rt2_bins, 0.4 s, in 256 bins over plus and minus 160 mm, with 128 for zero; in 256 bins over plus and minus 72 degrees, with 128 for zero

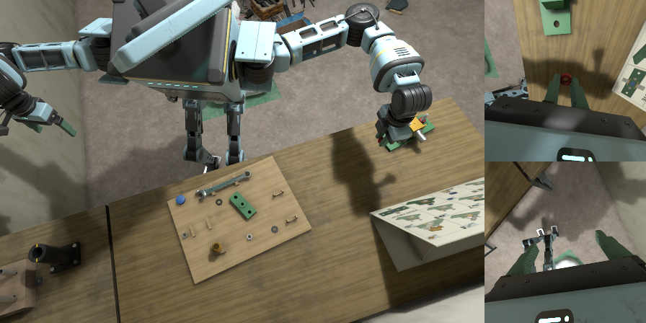R 353 -356 248, 1 0 -100, 0 -100 0, 110. L 201 668 133, 1 0 -100, 95 32 1, 21. Base. Camera 705 358 973, -40 -14 -91, -16 98 -8

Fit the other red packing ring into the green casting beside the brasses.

0 128 128 128 128 128 128 0 73 190 130 128 128 151 221 128 128 128
